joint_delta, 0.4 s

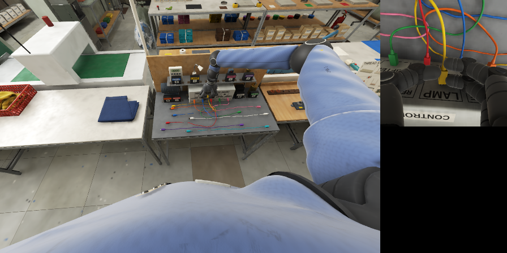R joints 82 31 -107 80 -64 -8 46, 878 -207 86, 11 0 -99, -4 100 0, 5, tips 0 -16 158, 15 9 160, -15 14 160. Torso joints 877. Base. Camera 125 -10 878, 52 -3 -85, -6 -100 0

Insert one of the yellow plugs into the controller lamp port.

R505490492480506512494495t500522485i500483490m500482489 B500500500
